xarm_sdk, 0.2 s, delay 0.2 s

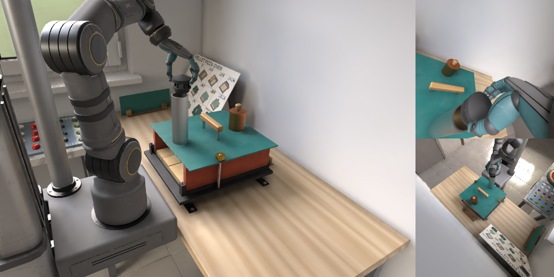R 301 146 355, 1 0 -100, 76 -65 1, 51, tips 12 8 105, 18 72 105, 3 71 105. Base. Camera -42 -590 601, 45 75 -48, 87 -50 4
arm.set_servo_cartesian([301.5, 145.9, 355.5, 179.6, -0.3, 49.8])
arm.set_gripper_position(538)
arm.move_thumb(11.6, 7.9, 104.5)
arm.move_index(17.8, 71.8, 105.4)
arm.move_middle(3.1, 71.3, 105.4)
base.move(0.0, 0.0, 0.0)

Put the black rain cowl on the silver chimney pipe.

arm.set_servo_cartesian([295.9, 151.7, 350.2, 179.9, -0.1, 49.9])
arm.set_gripper_position(382)
arm.move_thumb(13.6, 31.9, 100.5)
arm.move_index(16.8, 56.2, 103.4)
arm.move_middle(3.1, 61.6, 103.4)
base.move(0.0, 0.2, 0.0)
